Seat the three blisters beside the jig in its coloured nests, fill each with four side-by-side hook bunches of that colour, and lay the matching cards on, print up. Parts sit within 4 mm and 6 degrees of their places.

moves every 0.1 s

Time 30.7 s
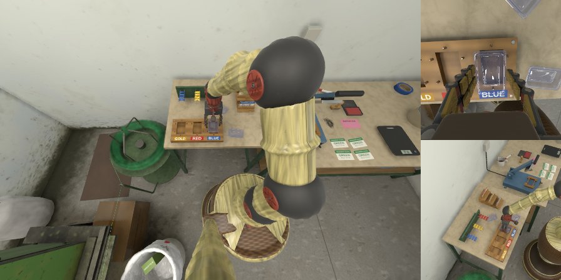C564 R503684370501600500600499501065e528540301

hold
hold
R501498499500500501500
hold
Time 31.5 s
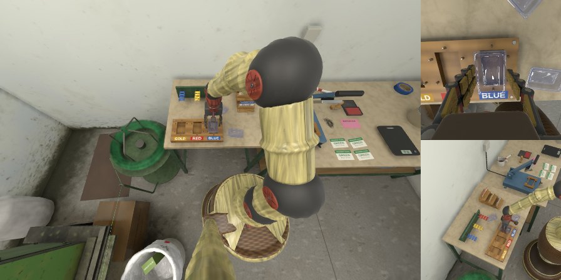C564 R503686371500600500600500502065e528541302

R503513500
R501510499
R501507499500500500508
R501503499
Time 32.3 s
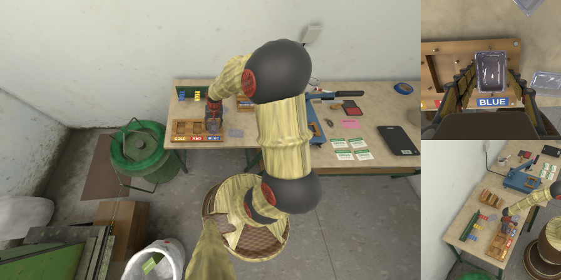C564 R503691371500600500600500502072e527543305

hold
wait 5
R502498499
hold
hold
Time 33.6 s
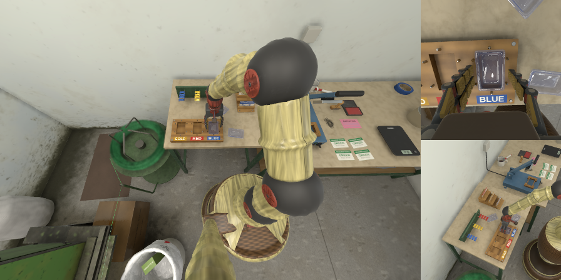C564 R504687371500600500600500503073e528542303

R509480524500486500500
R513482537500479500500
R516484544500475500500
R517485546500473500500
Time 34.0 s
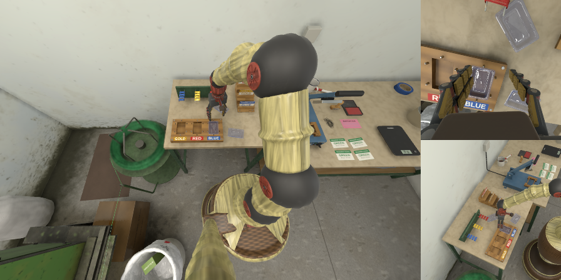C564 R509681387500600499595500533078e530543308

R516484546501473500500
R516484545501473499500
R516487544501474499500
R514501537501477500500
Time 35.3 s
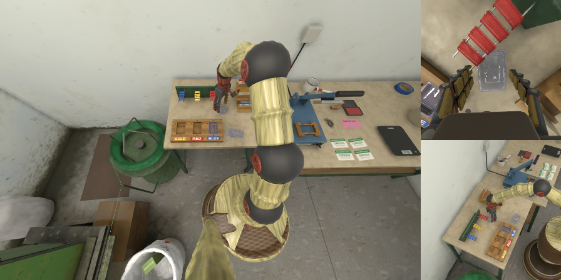C564 R517691411500600500567500574078e532557328

R502502500
R503506500
R503508500
R502505500
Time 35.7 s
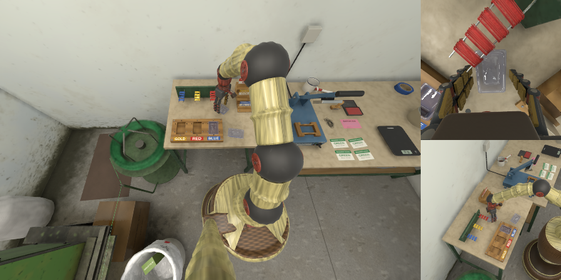C564 R517693411500600500567500574078e532558330

R501502499
hold
hold
R501498499500500500485
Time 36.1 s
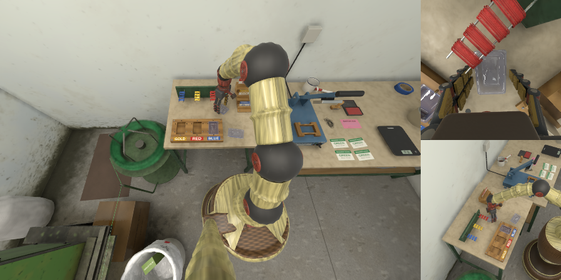C564 R517694411500600500567500574078e532559330

hold
hold
hold
hold
hold
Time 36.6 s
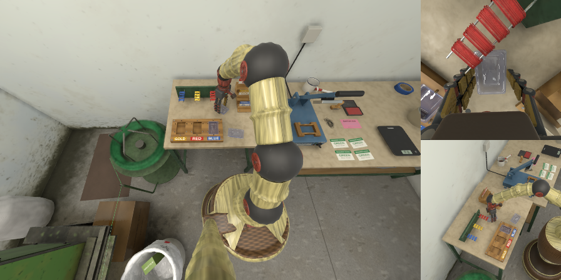C564 R517694411500600500567500574068e532559330

hold
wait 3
R501490499500502500500
R499480497500505500500
R491471490500510500500
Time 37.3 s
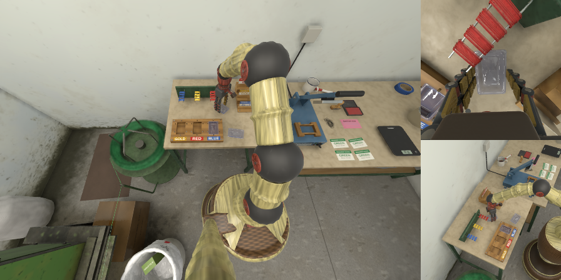C564 R517691411500600500569500572065e532557328

R482471480500515500500
R472479469500519500500
R464490462500521500500
R461498458499522501500
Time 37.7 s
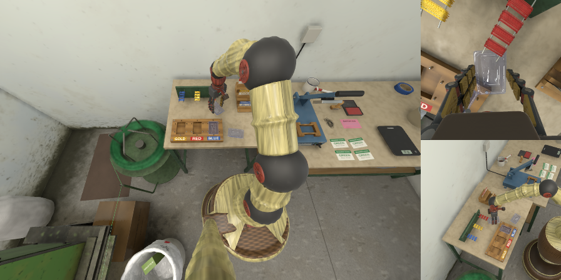C564 R507683400501600501585499553065e528550319

R461499458499522501500
R461499459500521501500
R461499458500521501500
R462499459499521501500
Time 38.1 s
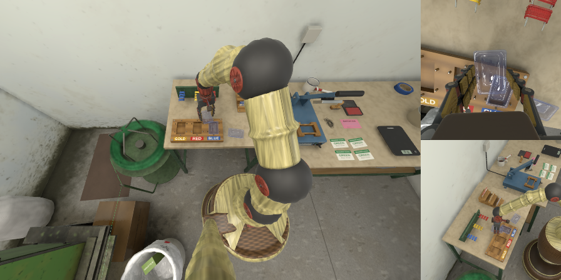C564 R491683384501600501597499525065e522546309

R465498462499519501500
R472498470499515501500
R480499478499511501500
R490499488
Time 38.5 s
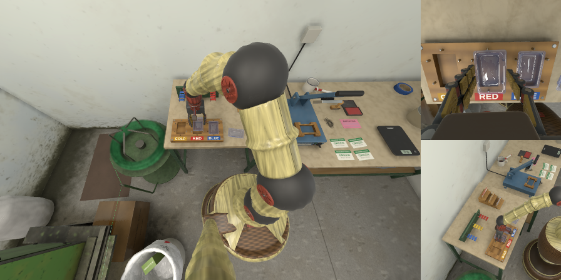C564 R479683371501600500600499503065e518544304

hold
hold
hold
hold
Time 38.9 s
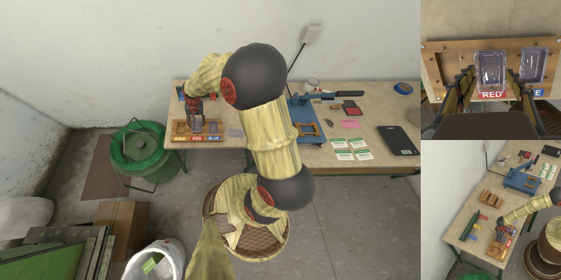C564 R478684370500600500600500502065e518544303

R501504499
R501509499
R501514499
R501513500
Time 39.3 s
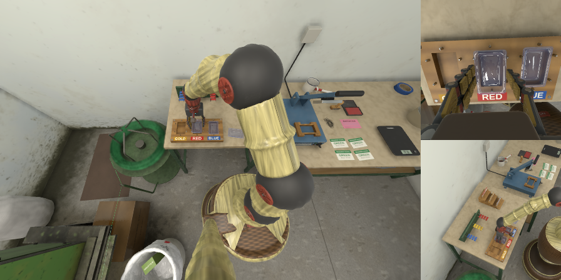C564 R478687370500600500600500502065e517545305

R501511499
R501507500501500500508
R501503499
hold
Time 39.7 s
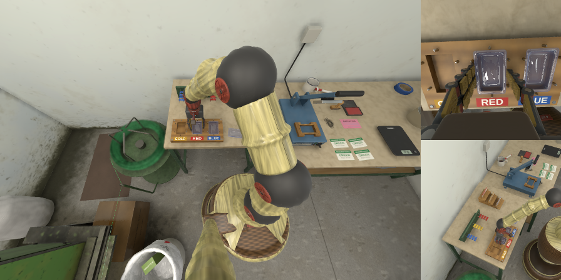C564 R478691370500600500600500502065e516547307

hold
hold
hold
hold
hold
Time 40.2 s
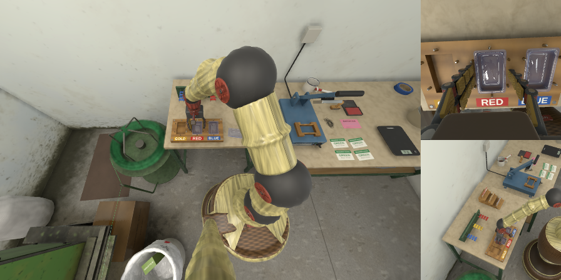C564 R478691370500600500600500502073e516547307

R501491499
R504483499500499500505
R516481497500491500500
R530486494500482500500
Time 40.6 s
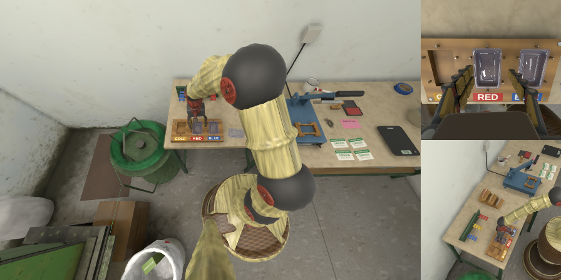C564 R482686370500600500600500510076e518544304

R540492493500476500500
R544496493500472500500
R546498493500471499500
R546498493500470499500
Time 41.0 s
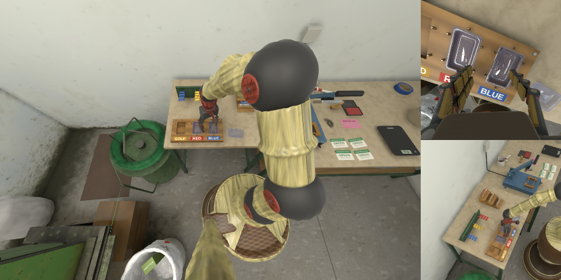C564 R499685367500600500588500547078e526541300

R545498492500470499500
R545498492500470499500
R546498493500471499500
R546498493500471499500
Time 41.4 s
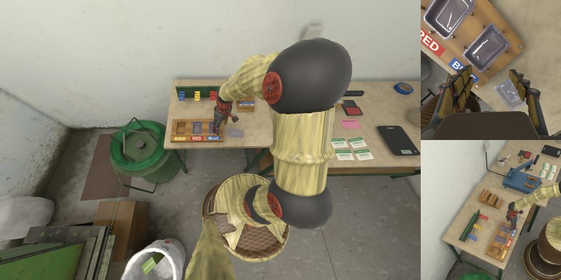C564 R517685364499600500562501579078e534538296

R546498493500470499500
R545499492501470499500
R542503493501472499500
R537509494500475498500
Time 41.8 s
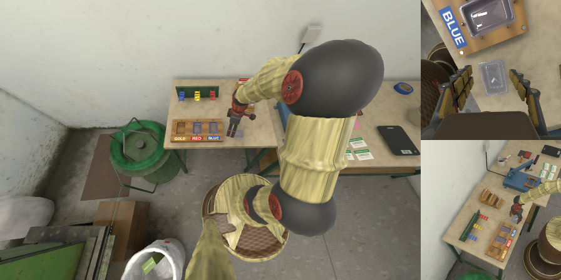C564 R533686362499600500526500597078e540537293

R525514496500484498500
R513515498500493499500
R504510499500498499500
hold
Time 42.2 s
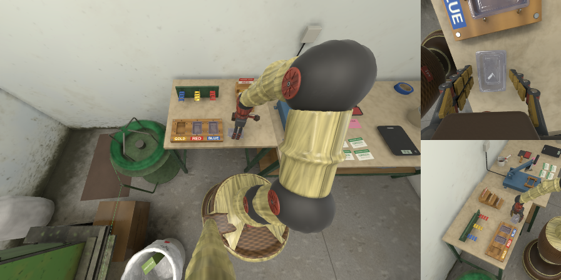C564 R538691361500600500515500599078e542539297

hold
R501498499
hold
R502501500
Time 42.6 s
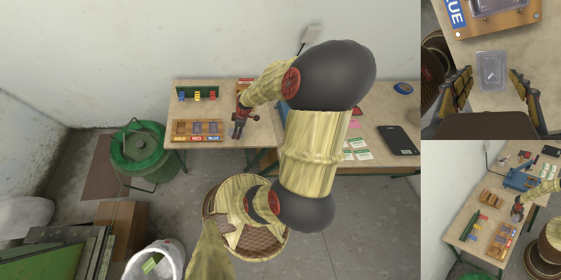C564 R538691361500600500515500599078e542539297

R502505501
R503507500
R502506500
R501504499
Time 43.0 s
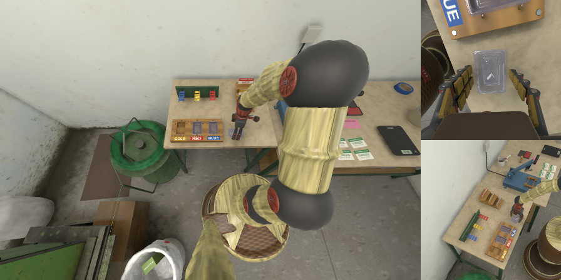C564 R539694361500600500515500599078e542540299

hold
R501499499
hold
R501498499500499500486
hold
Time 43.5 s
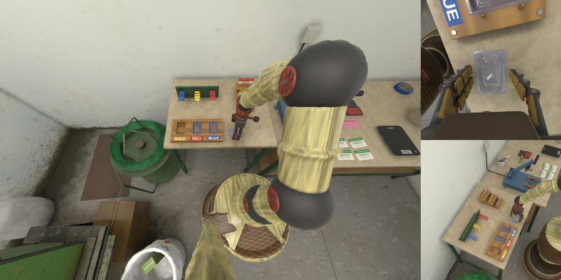C564 R539694361500600500515500599078e542541299

hold
hold
hold
hold
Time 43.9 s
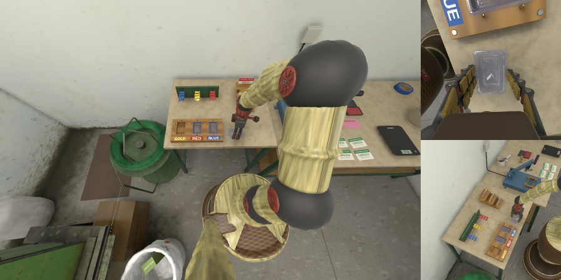C564 R539694361500600500514500599065e542541299

hold
R501499500500500501497
hold
R501499499500500500496
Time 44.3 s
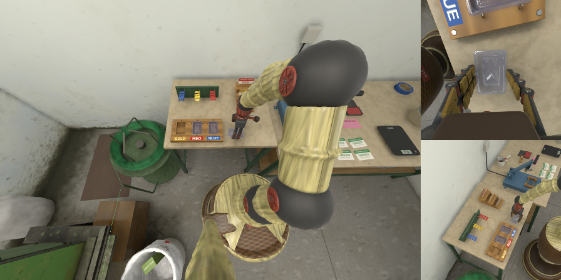C564 R539694362500600500515500599065e542541300

R500499499500500500508
hold
hold
R501499499
hold
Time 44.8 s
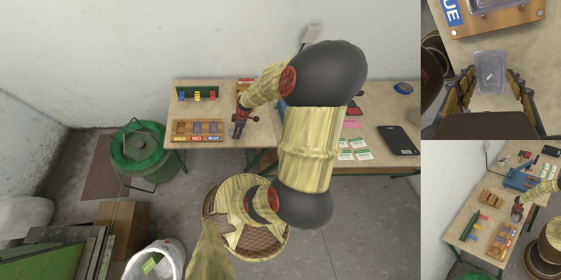C564 R539694362500600500514500599065e542541299

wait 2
R501491499500502500500
R499482499500505500500
R489473501501511500500
R476471502500517500500
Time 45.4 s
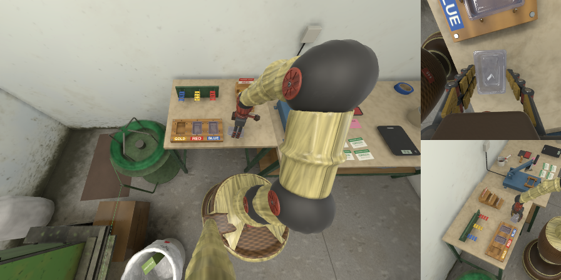C564 R537688362500600500522500598065e542538295

R461479503500521500500
R451490505500523501500
R445499505500523501500
R445500505500524502500
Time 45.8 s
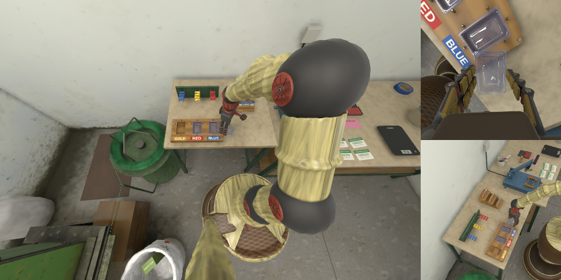C564 R519683364501600500551499586065e536537294

R445499504500524502500
R445498504500524502500
R445499504500524501500
R445499505500524501500
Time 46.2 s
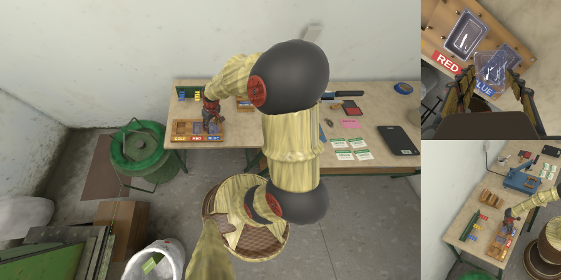C564 R497683366501600500577499564065e527540298

R445499505500524502500
R445499505500524502500
R446499505500524502500
R446498505500524501500
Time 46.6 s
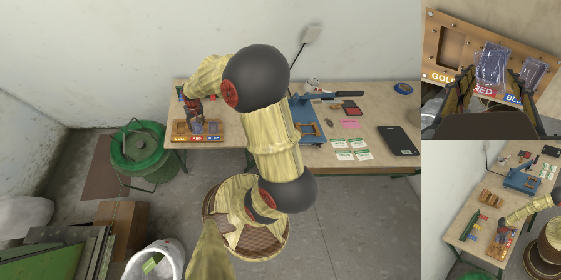C564 R475683368501600500594499535065e516544302

R448498505500523501500
R452499504500521501500
R462499503500516502500
R472499502501511502500
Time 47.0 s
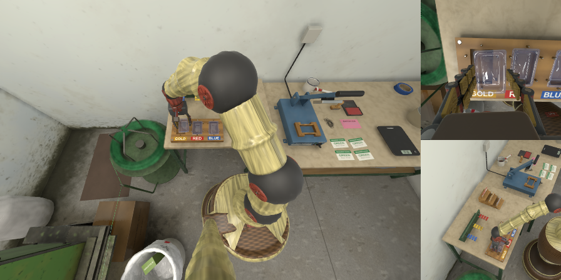C564 R456683370501600500600499507065e507548305

R486498500501506501500
hold
R501498499
hold
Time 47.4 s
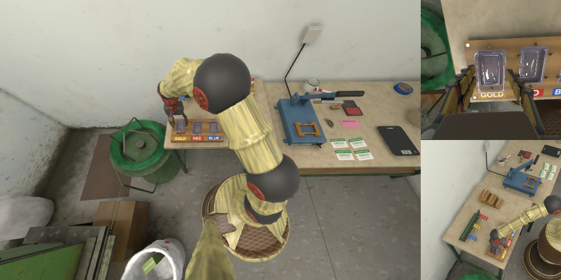C564 R452683370500600501600500501065e505549305

hold
R501504499
R501510499
R501514499
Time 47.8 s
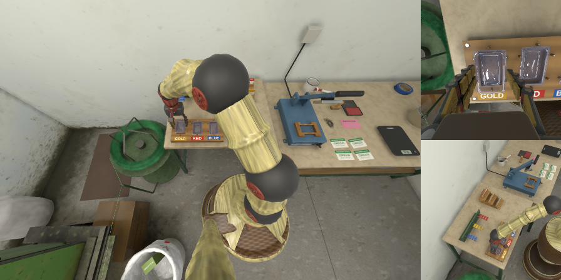C564 R452686370501600500600499501065e504550306

R501513499500500501500
R501510499
R501507499500500500510
R501503499500500500508
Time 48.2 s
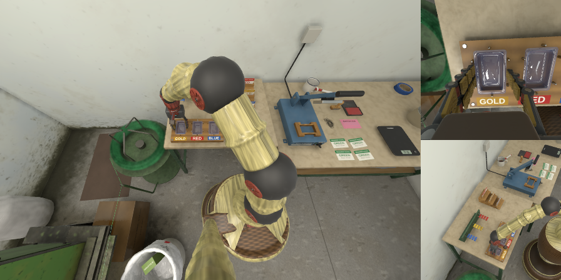C564 R452691370500600500600500501065e503552308

hold
hold
hold
hold
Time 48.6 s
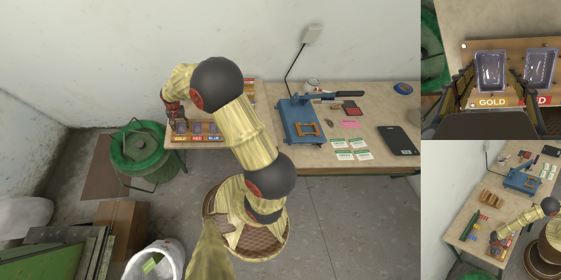C564 R452691370500600500600500501073e503553308

hold
hold
R501491499
R503483501500498500493
R511476509500490500500
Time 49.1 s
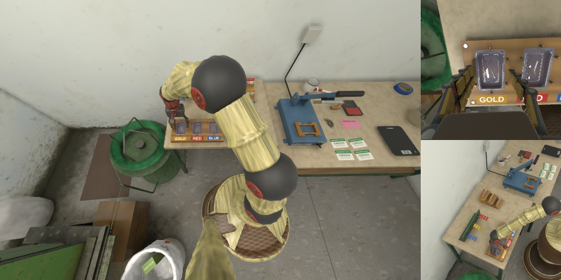C564 R453687370500600500600500504073e504551307

R521477518500482500500
R529480526500475500500
R533482529500472500500
R534483530500470499500
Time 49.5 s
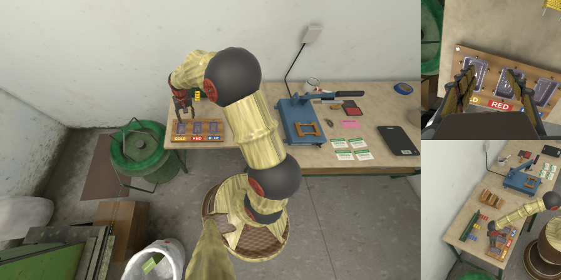C564 R464680381499600499592501538066e510549309

R534483530501469499500
R534484529501469499500
R534484530501470500500
R534485531501470499500
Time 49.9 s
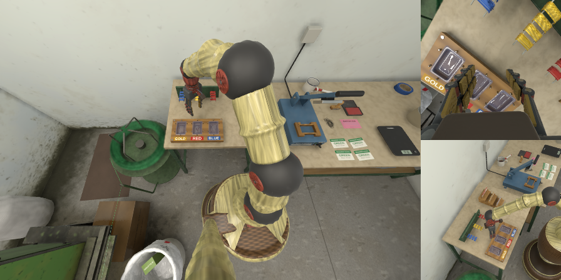C564 R477674394499600500568501573066e516548313

R535488531501469499500
R535493530500469499500
R535495531501469500500
R535496532501470500500
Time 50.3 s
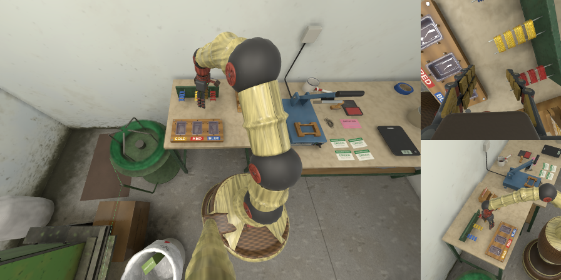C564 R491672406499600499531501595066e522550319

R535497531501471499500
R531498526501475499500
R524499520501481499500
R514498511501490500500
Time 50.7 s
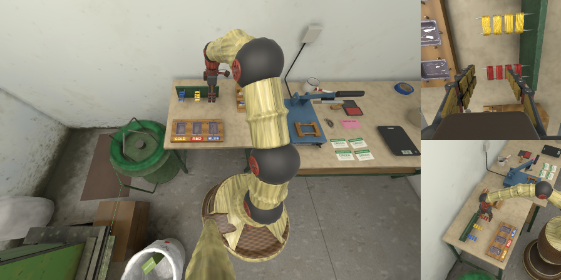C564 R501671416500600500499500600066e526554325

hold
hold
hold
hold
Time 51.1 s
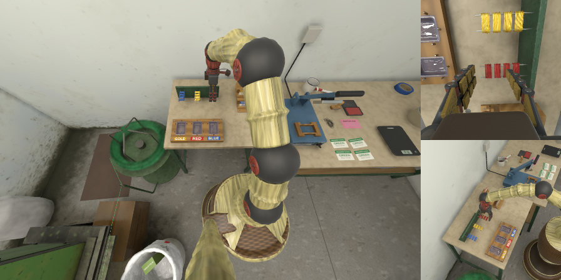C564 R502671417500600500498500600066e527554326

R502505500
R504511501
R503513500
R502509499
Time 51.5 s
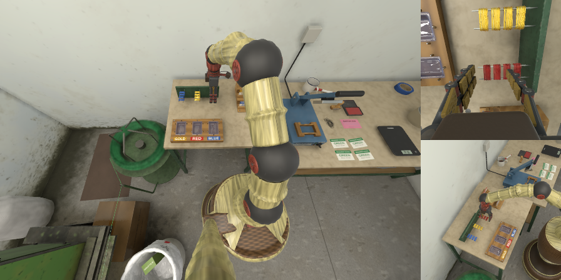C564 R503676417500600500499500600066e526556327

R501503495
R501501490
R501501484
R501501480
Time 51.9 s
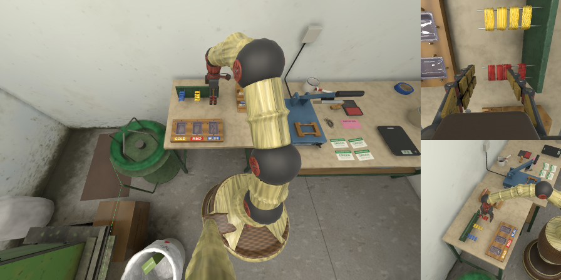C564 R503676415500600501499499600066e526554325

R501501484
hold
hold
hold
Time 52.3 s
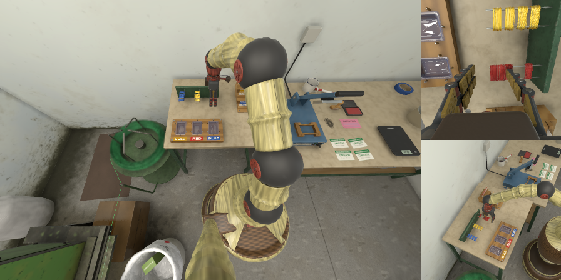C564 R503676411500600501499499600066e527553323

R502497498
R501494499
R501494509
R501496520
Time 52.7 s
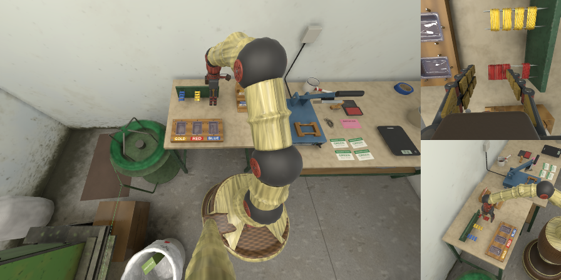C564 R503675414500600500499500600066e527553324

R501502517
R501506507
R501505497
R501500495
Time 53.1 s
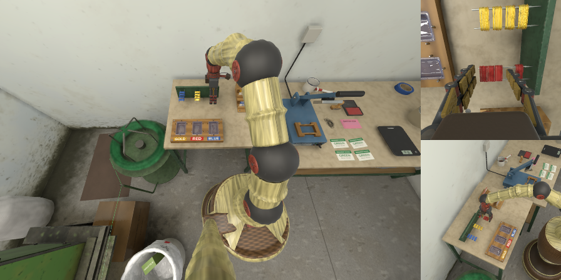C564 R503677416500600500499500600066e526556327

hold
hold
hold
R501499500500499500481
